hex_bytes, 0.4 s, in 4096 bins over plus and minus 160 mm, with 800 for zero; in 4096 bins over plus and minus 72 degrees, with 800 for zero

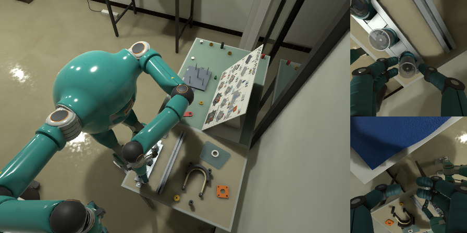R -234 742 44, 0 100 0, -62 0 79, 24, tips 0 -21 130, 12 20 131, -12 20 131. L -145 903 255, 0 100 0, 46 0 -89, 36, tips 0 27 146, 12 -26 146, -12 -26 146. Base. Camera 965, 0 86 51, 100 0 0

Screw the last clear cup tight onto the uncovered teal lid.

800800800800800800CFA8008008008008008008008008007FD7FC8028028085CDB75800800800800800800800800800800800800
